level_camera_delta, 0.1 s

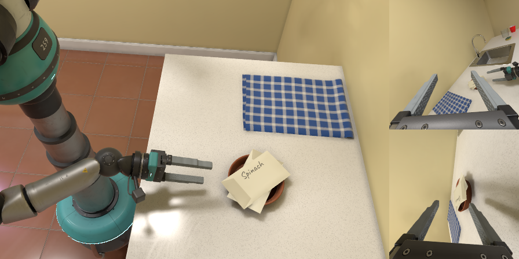R 31 743 376, 98 22 -1, -22 98 0, 71. L -43 435 735, 64 7 -76, -72 40 -57, 80. Camera 829, 1 83 56, 100 -1 0

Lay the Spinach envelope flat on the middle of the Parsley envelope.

R484468501500500517500 L500500500
